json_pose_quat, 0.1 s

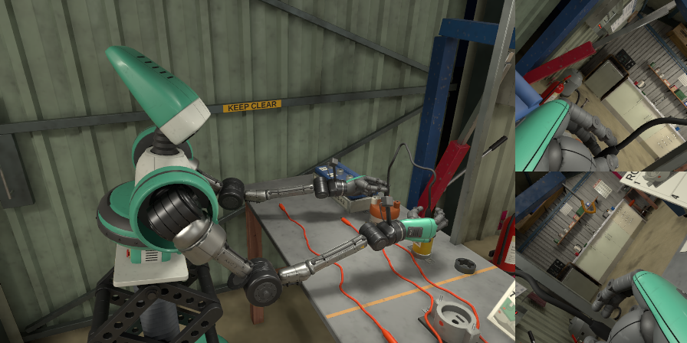R 781 -221 162, 79 61 -1, 61 -79 1, 30, tips 16 25 124, 24 70 125, 7 69 125, -10 40 64, -22 40 58. L 783 -17 144, 60 -79 -8, -80 -61 -1, 7, tips 20 -35 125, 28 -56 127, 3 -58 126, -10 -43 56, -22 -42 51. Base. Camera 31 -903 673, 28 88 -39, 95 -31 -3
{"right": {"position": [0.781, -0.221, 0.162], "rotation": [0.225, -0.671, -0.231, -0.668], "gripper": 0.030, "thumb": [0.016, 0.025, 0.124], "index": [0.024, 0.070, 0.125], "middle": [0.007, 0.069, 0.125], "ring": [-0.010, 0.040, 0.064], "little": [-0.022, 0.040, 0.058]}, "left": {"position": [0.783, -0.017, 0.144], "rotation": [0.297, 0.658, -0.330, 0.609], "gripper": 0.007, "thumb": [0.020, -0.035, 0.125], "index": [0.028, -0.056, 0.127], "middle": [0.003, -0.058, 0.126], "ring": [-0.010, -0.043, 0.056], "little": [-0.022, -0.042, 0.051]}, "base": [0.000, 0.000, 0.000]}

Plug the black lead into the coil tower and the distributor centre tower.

{"right": {"position": [0.784, -0.222, 0.158], "rotation": [0.226, -0.672, -0.231, -0.666], "middle": [0.007, 0.070, 0.125], "ring": [-0.010, 0.040, 0.066], "little": [-0.021, 0.040, 0.059]}, "left": {"position": [0.786, -0.017, 0.125], "rotation": [0.299, 0.668, -0.328, 0.598], "gripper": 0.000, "thumb": [0.020, -0.072, 0.106], "index": [0.019, -0.034, 0.117], "middle": [0.005, -0.039, 0.116], "ring": [-0.010, -0.043, 0.055], "little": [-0.021, -0.041, 0.051]}}
